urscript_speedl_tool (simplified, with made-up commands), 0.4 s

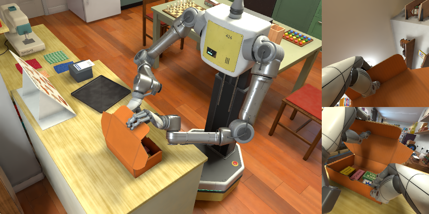R -84 1029 982, 23 91 -34, -73 -8 -68, 0, tips 18 44 133, 27 58 136, 7 58 135, -12 47 60. L -99 879 850, -85 14 -52, 11 99 9, 0, tips 18 -48 131, 24 -61 135, 9 -60 137, -11 -60 133. Camera 1096, 3 67 74, 100 -4 0

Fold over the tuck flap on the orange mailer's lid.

right: speedl(in_tool([0.000, 0.000, 0.000, 0.00, 0.00, 0.00]), a=5)
right: rq_move(255)
right: set_thumb([0.000, -0.002, 0.002])
right: set_index([0.000, -0.003, -0.002])
right: set_middle([0.000, 0.000, 0.000])
right: set_ring([0.000, 0.000, 0.000])
left: speedl(in_tool([-0.004, 0.043, 0.026, 0.19, -0.04, 0.03]), a=5)
left: rq_move(255)
left: set_thumb([0.003, -0.002, -0.003])
left: set_index([0.000, 0.000, 0.000])
left: set_middle([-0.001, -0.006, 0.002])
left: set_ring([-0.002, -0.012, 0.004])
